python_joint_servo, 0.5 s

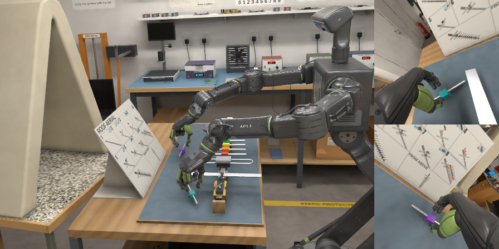R joints 84 4 -92 52 56 -61 58, 670 3 59, 0 0 -100, 100 0 0, 32, tips 15 23 124, 23 70 125, 6 70 125, -10 40 66, -21 39 60. L joints 89 63 -100 90 57 -57 61, 572 407 62, 0 -1 -100, -93 -37 0, 28, tips 15 -25 125, 24 -69 125, 7 -68 125, -10 -41 66, -22 -39 59. Torso joints 405. Base. Camera 379 1609 683, 15 -94 -31, -99 -14 -5
right.servo_j([1.463, 0.066, -1.609, 0.910, 0.975, -1.072, 1.017])
right.gripper.move(0.032)
right.move_thumb(0.015, 0.023, 0.124)
right.move_index(0.023, 0.070, 0.125)
right.move_middle(0.006, 0.070, 0.125)
right.move_ring(-0.010, 0.040, 0.066)
right.move_little(-0.021, 0.039, 0.060)
left.servo_j([1.554, 1.100, -1.751, 1.568, 0.998, -0.992, 1.072])
left.gripper.move(0.028)
left.move_thumb(0.015, -0.025, 0.125)
left.move_index(0.024, -0.069, 0.125)
left.move_middle(0.007, -0.068, 0.125)
left.move_ring(-0.010, -0.041, 0.066)
left.move_little(-0.022, -0.039, 0.059)
torso.move(0.405)
base.move(0.000, 0.000, 0.000)

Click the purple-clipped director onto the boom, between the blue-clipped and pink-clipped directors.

right.servo_j([1.419, 0.041, -1.625, 0.867, 0.935, -1.050, 1.068])
left.servo_j([1.538, 1.097, -1.748, 1.564, 0.987, -0.982, 1.080])
left.move_index(0.024, -0.068, 0.125)
left.move_ring(-0.010, -0.041, 0.065)
left.move_little(-0.021, -0.039, 0.059)
torso.move(0.411)
